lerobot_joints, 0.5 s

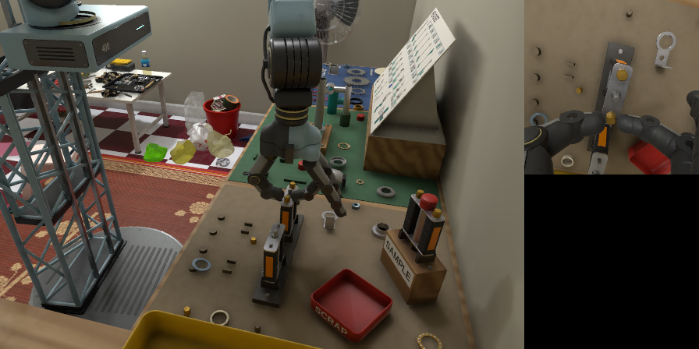R joints -10 60 -47 111 68 43 -81, 610 -262 885, 0 0 -100, 100 3 0, 13, tips 0 -20 158, 30 102 173, 0 16 160, -30 105 172. Torso joints 621. Base. Camera 634 -916 1359, -10 84 -54, 99 12 0
{"j1.pos": -10.4, "j2.pos": 60.1, "j3.pos": -46.9, "j4.pos": 110.7, "j5.pos": 68.1, "j6.pos": 43.1, "j7.pos": -80.6, "grip.pos": 8, "thumb_x.pos": 0.0, "thumb_y.pos": -19.5, "thumb_z.pos": 158.0, "index_x.pos": 30.3, "index_y.pos": 101.8, "index_z.pos": 173.1, "middle_x.pos": 0.0, "middle_y.pos": 16.4, "middle_z.pos": 160.0, "ring_x.pos": -30.3, "ring_y.pos": 105.1, "ring_z.pos": 171.9, "t1.pos": 621.4, "forward.pos": 0.0, "left.pos": 0.0, "turn_left.pos": 0.0}

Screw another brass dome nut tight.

{"j1.pos": -5.3, "j2.pos": 55.8, "j3.pos": -39.5, "j4.pos": 110.6, "j5.pos": 60.2, "j6.pos": 37.4, "j7.pos": -124.7, "grip.pos": 1, "thumb_x.pos": 0.0, "thumb_y.pos": -13.0, "thumb_z.pos": 158.0, "index_x.pos": 30.3, "index_y.pos": 124.8, "index_z.pos": 157.2, "middle_x.pos": 0.0, "middle_y.pos": 10.3, "middle_z.pos": 160.1, "ring_x.pos": -30.3, "ring_y.pos": 125.1, "ring_z.pos": 156.9, "t1.pos": 619.4, "forward.pos": 0.0, "left.pos": 0.0, "turn_left.pos": 0.0}
